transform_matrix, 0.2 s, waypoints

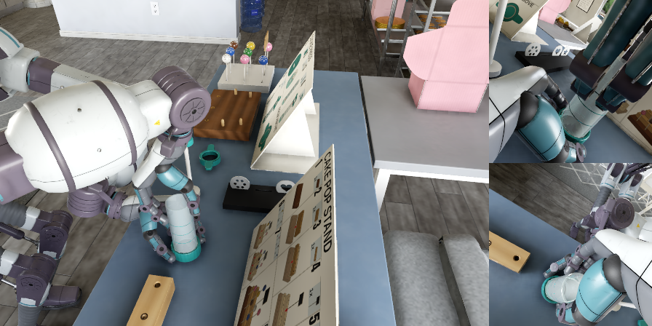R 704 -392 125, 35 -11 -93, -89 27 -37, 50, tips 21 22 153, 34 92 155, 9 92 154. L 707 -389 16, 52 -71 -47, -81 -59 -1, 38, tips 22 -17 153, 22 -96 154, 9 -56 79. Base. Camera 805 -954 667, 5 79 -61, 100 -8 -1
right matrix: -0.287 -0.891 0.352 0.704 -0.958 0.265 -0.111 -0.392 0.006 -0.369 -0.930 0.125; gripper: 0.050; thumb: 0.021 0.022 0.153; index: 0.034 0.092 0.155; middle: 0.009 0.092 0.154
left matrix: 0.275 -0.806 0.525 0.707 -0.381 -0.592 -0.710 -0.389 0.883 -0.005 -0.470 0.016; gripper: 0.038; thumb: 0.022 -0.017 0.153; index: 0.022 -0.096 0.154; middle: 0.009 -0.056 0.079
base: 0.000 0.000 0.000

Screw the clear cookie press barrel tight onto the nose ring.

right matrix: -0.678 -0.681 0.275 0.706 -0.735 0.630 -0.251 -0.390 -0.002 -0.373 -0.928 0.124; gripper: 0.035; thumb: 0.022 0.033 0.152; index: 0.033 0.084 0.154; middle: 0.008 0.086 0.153
left gripper: 0.023; thumb: 0.024 -0.029 0.153; index: 0.022 -0.084 0.154
